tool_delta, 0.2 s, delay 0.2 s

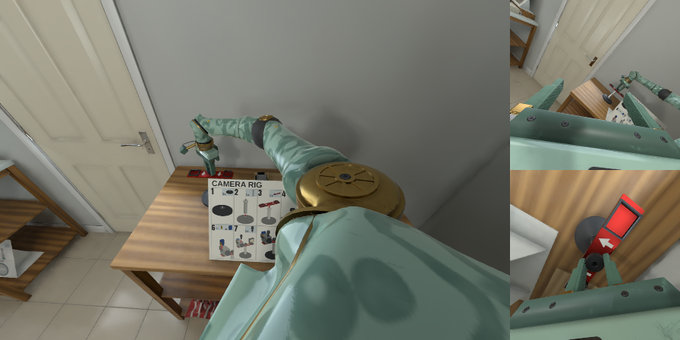R -198 473 595, 0 100 0, -67 0 74, 30. L -414 302 -154, -27 7 96, 86 -43 28, 110. Base. Head -63 38. Camera 646, 0 62 78, 100 0 0

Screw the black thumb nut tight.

R500500499500500558470 L500500499 B500500500 E501500
